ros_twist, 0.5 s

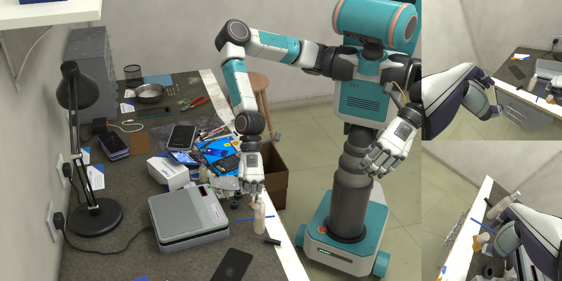R 591 -185 59, 0 -1 -100, 87 50 0, 20, tips 15 20 122, 15 75 123, 6 36 87, -9 31 78, -18 32 70. L 564 107 269, 5 -50 -87, -100 -8 -1, 50, tips 15 -15 122, 21 -80 123, 4 -80 123, -12 -81 120, -28 -82 106. Camera 1482 227 909, -70 -45 -55, -51 86 -5

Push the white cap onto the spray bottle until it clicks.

right_twist: {linear: {x: 0.002, y: -0.001, z: -0.042}, angular: {x: 0.00, y: 0.00, z: 0.00}}
right_gripper: {position: 0.020}
right_thumb: {thumb_x: 0.000, thumb_y: 0.000, thumb_z: 0.000}
right_index: {index_x: 0.000, index_y: 0.000, index_z: 0.000}
right_middle: {middle_x: 0.000, middle_y: 0.000, middle_z: 0.000}
right_ring: {ring_x: 0.000, ring_y: 0.000, ring_z: 0.000}
right_little: {little_x: 0.000, little_y: 0.000, little_z: 0.000}
left_twist: {linear: {x: 0.000, y: 0.000, z: 0.000}, angular: {x: 0.00, y: 0.00, z: 0.00}}
left_gripper: {position: 0.050}
left_thumb: {thumb_x: 0.000, thumb_y: 0.000, thumb_z: 0.000}
left_index: {index_x: 0.000, index_y: 0.000, index_z: 0.000}
left_middle: {middle_x: 0.000, middle_y: 0.000, middle_z: 0.000}
left_ring: {ring_x: 0.000, ring_y: 0.000, ring_z: 0.000}
left_little: {little_x: 0.000, little_y: 0.000, little_z: 0.000}
